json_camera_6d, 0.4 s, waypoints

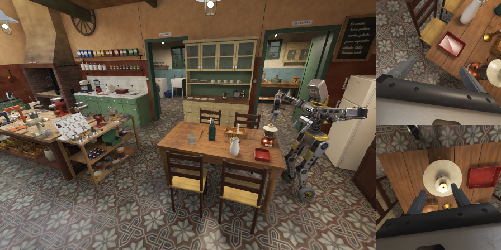R 1017 -69 1855, 4 91 42, -21 42 -88, 62. L 1048 36 1493, -50 80 34, -3 -41 91, 110. Base. Camera 1084, -3 -91 -41
{"right": {"position": [1.017, -0.069, 1.855], "rotation": [0.977, 0.055, -0.207, -0.211, 0.417, -0.884], "gripper": 0.062}, "left": {"position": [1.048, 0.036, 1.493], "rotation": [-0.866, -0.443, -0.234, -0.034, -0.413, 0.910], "gripper": 0.110}, "base": [0.000, 0.000, 0.000]}

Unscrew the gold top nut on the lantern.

{"right": {"position": [1.000, -0.055, 1.855], "rotation": [0.439, 0.363, -0.822, -0.898, 0.211, -0.386], "gripper": 0.062}, "left": {"position": [1.048, 0.036, 1.492], "rotation": [-0.865, -0.443, -0.234, -0.034, -0.413, 0.910], "gripper": 0.110}, "base": [0.000, 0.000, 0.000]}
